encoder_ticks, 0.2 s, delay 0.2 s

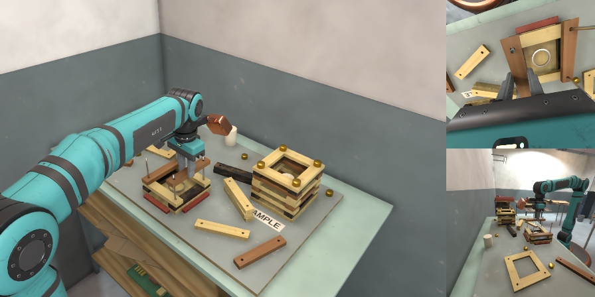R joints -25 -7 106 0 80 20, 538 224 140, 0 0 -100, -8 100 0, 28. Base. Camera 43 -439 789, 58 59 -57, 73 -69 2
1763,1974,3260,2051,2958,2278,28,0,0,2048

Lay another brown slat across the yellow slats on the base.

1762,1982,3319,2046,2889,2281,23,0,0,2048
